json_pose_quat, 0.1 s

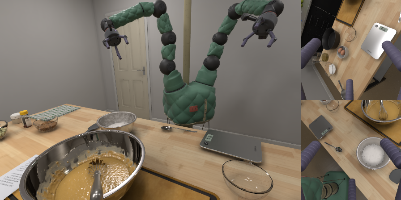R 230 -526 1332, 77 17 -61, 37 -90 22, 100. L 524 29 1340, 36 -74 -58, -92 -18 -34, 102. Camera 1083 -587 1311, -93 23 -29, 26 96 -5
{"right": {"position": [0.230, -0.526, 1.332], "rotation": [0.014, 0.869, 0.221, 0.442], "gripper": 0.100}, "left": {"position": [0.524, 0.029, 1.340], "rotation": [0.156, 0.635, -0.621, 0.432], "gripper": 0.102}}

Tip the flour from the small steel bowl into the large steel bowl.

{"right": {"position": [0.232, -0.534, 1.299], "rotation": [0.039, 0.882, 0.182, 0.433], "gripper": 0.083}, "left": {"position": [0.525, 0.029, 1.339], "rotation": [0.156, 0.634, -0.621, 0.433]}}
